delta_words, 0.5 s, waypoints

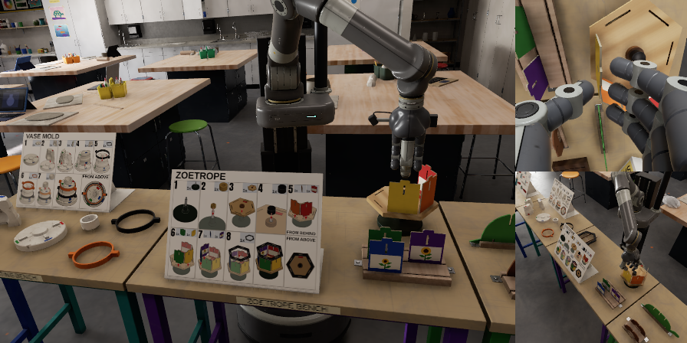R 380 435 959, 5 100 8, 36 -9 93, 15, tips 0 -20 176, 30 18 178, 0 18 178, -30 18 178. Base. Camera 673, -3 40 91, 100 7 0

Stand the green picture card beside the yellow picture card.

R left 19 up 6 near 25 tipnear 12 cw 36 tipright 7 open 1t500500500i500500500m500501500r500500500 B500500500
